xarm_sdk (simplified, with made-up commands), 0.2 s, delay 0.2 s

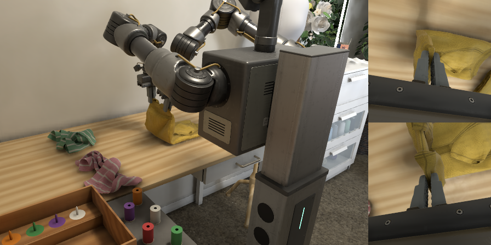R 447 79 947, 34 -1 -94, -1 -100 0, 7. L 576 75 946, 0 -5 -100, -2 -100 5, 6. Base. Camera -552 765 1392, 73 -57 -39, -60 -80 4
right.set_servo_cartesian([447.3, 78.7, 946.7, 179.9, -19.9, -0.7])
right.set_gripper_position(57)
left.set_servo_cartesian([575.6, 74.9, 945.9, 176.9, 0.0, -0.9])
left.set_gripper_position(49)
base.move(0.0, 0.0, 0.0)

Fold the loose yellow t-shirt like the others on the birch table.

right.set_servo_cartesian([444.7, 92.3, 946.7, 179.9, -19.9, 0.9])
right.set_gripper_position(32)
left.set_servo_cartesian([573.1, 92.7, 946.6, 177.3, 0.0, 1.1])
left.set_gripper_position(52)
base.move(0.0, 0.0, -0.6)
